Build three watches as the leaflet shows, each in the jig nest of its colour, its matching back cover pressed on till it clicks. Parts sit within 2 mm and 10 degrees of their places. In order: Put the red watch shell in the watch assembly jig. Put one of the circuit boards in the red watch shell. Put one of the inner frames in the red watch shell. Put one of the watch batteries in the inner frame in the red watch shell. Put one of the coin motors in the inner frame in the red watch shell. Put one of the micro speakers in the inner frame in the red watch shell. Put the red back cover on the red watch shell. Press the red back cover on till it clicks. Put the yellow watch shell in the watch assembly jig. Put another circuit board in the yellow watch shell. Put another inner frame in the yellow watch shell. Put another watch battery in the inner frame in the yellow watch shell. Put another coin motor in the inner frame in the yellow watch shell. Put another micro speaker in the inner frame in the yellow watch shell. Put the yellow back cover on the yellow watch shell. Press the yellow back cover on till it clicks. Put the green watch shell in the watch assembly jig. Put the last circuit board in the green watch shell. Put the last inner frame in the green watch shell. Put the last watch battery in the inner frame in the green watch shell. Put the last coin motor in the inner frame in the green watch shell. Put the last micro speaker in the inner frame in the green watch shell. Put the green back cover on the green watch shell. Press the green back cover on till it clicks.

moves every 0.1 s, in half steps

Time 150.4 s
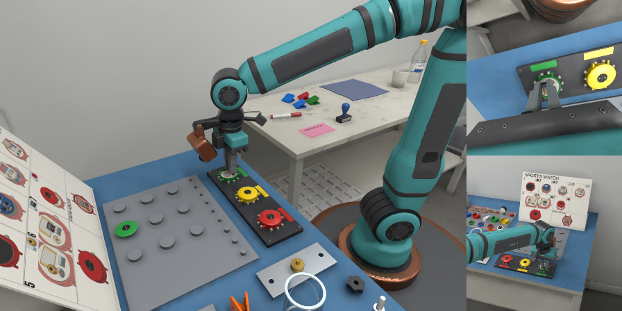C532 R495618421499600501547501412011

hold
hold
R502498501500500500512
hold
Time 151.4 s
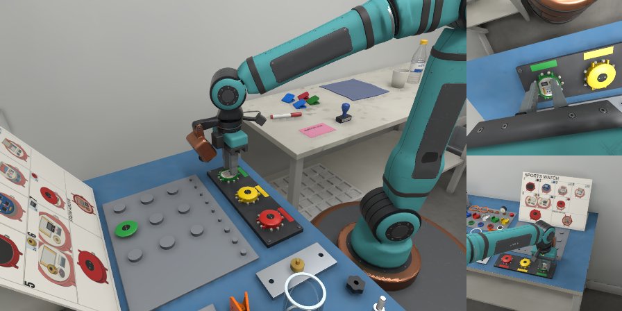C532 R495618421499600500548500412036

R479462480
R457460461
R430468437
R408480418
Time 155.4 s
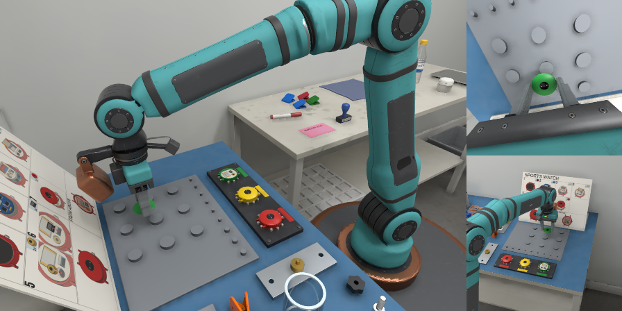C532 R449612381500600500547500412048

R614496596
R616496597
R616498597
R616498597
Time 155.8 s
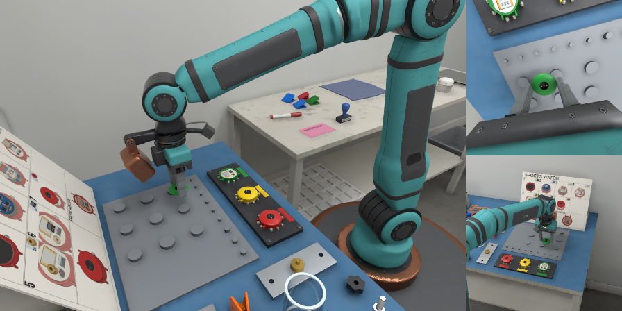C532 R466612396499600500548500412048

R617498595
R615498594
R609502589
R598508580
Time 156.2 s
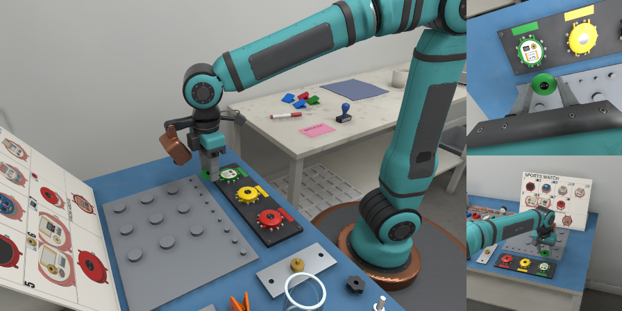C532 R484612410500600500548500412048

R574520561
R549528540
R527530521
R513524509
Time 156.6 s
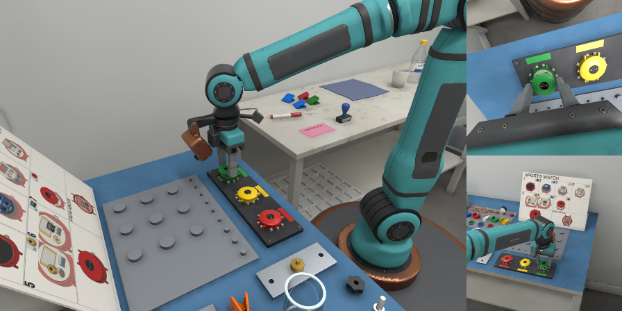C532 R494616418500600500548500412048

R505516503500500500500
R502508501
hold
hold
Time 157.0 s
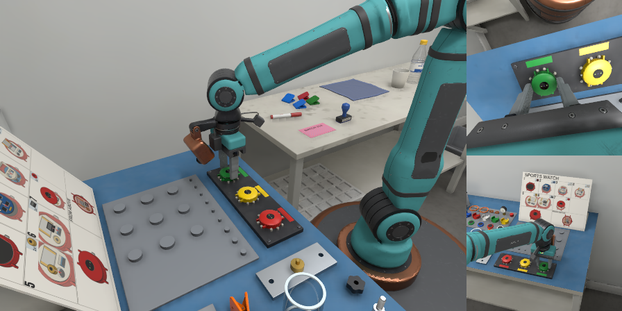C532 R494618419500600500548500412048

hold
R503498499500500500508
hold
hold
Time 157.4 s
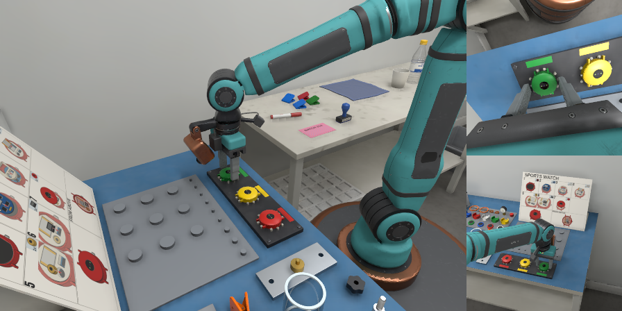C532 R494618419500600500548500412056

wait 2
R502496501
R502492501
R500488500
R500486500
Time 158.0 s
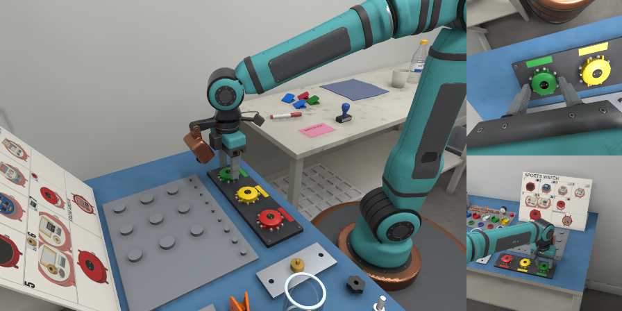C532 R494617419500600500548500412056

hold
hold
R503496499
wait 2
R502500501500500500460
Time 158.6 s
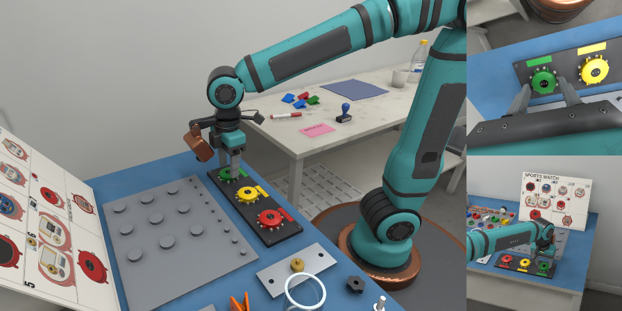C532 R494616419500600500548500412056

R502504501500500500460
R502508501500500500460
R500512500500500500480
R501514498
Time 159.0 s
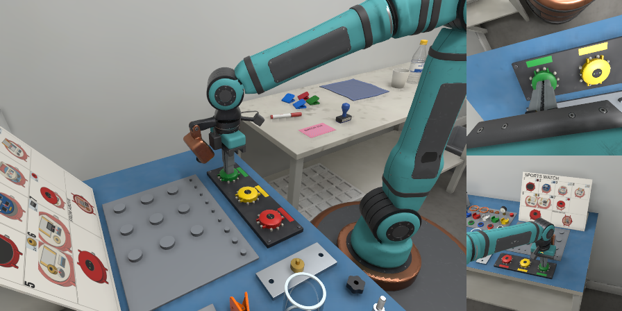C532 R494617419500600500548500412003

R501516498
R503522499
R503526499
hold
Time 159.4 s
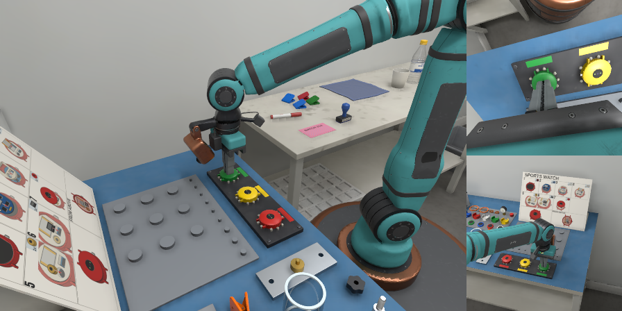C532 R494618419500600500548500412003

hold
R502516501
R502508501
R502498501
R502488501
R503482499
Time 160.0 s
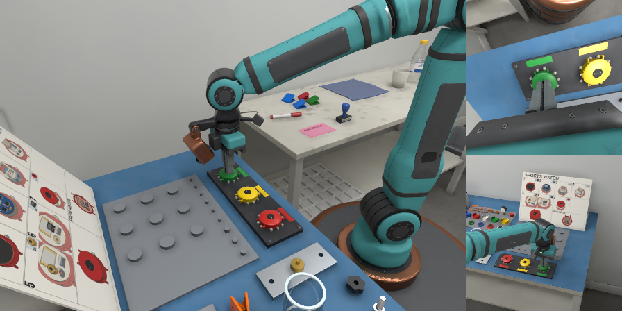C532 R494617419500600500548500412003

R503474499
R503478499
hold
hold
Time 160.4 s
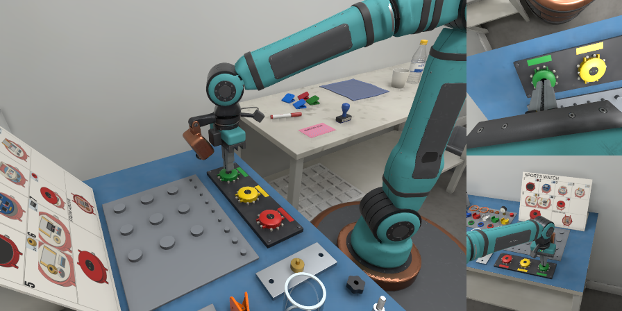C532 R494615419500600500548500412003

hold
hold
R502486501500500500540
R502472501500500500540
R504446502500500500540
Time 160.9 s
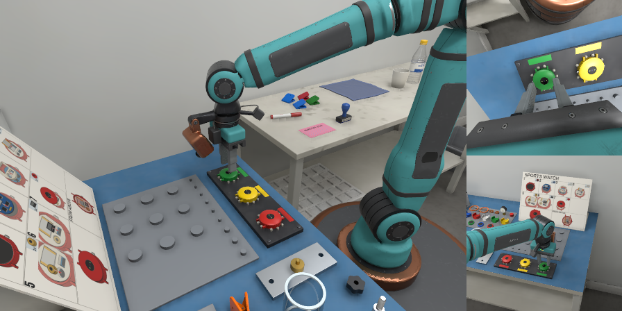C532 R494613419500600500548500412043

R508420502500500500540
R517392507500500500539
R526374512
R532374517
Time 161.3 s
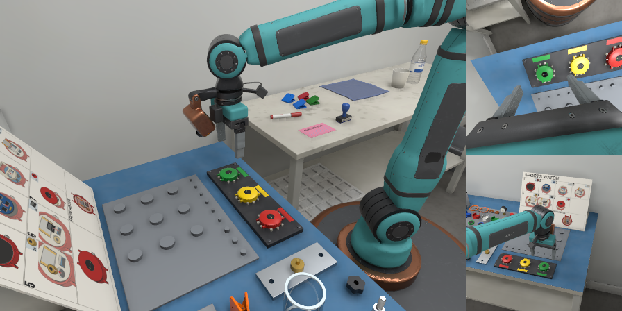C532 R496597420500600500548500412090

R533386518
R528412515
R520438509500500500500
R513466505
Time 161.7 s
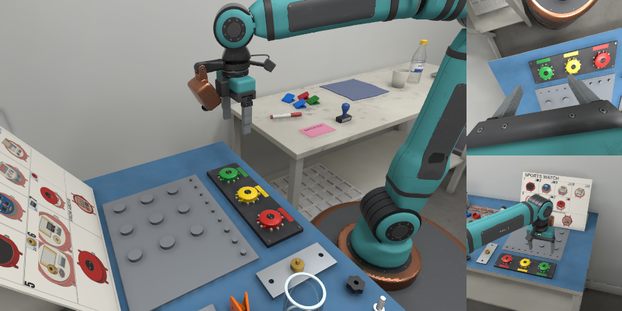C532 R500584422500600500548500412090

hold
hold
R502496501
hold
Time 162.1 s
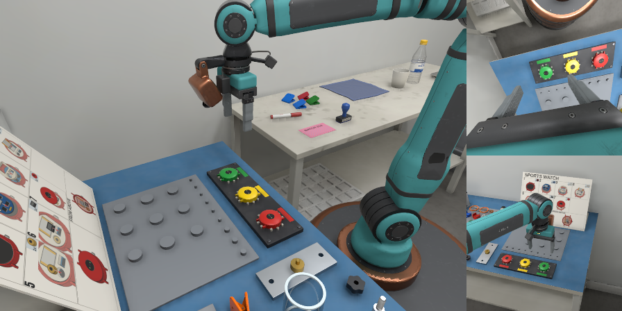C532 R501582422500600500548500412090

hold
hold
hold
hold
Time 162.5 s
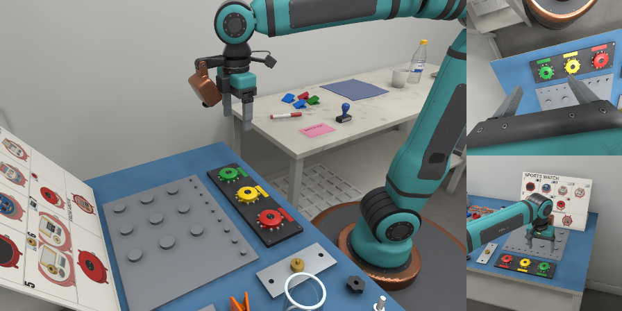C532 R500582422500600500548500412090

hold
hold
hold
hold
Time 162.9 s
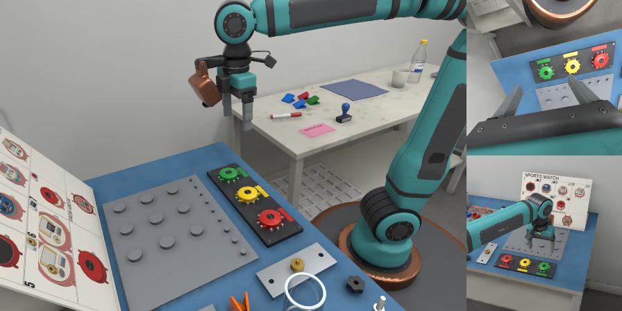C532 R500582422500600500548500412090

done
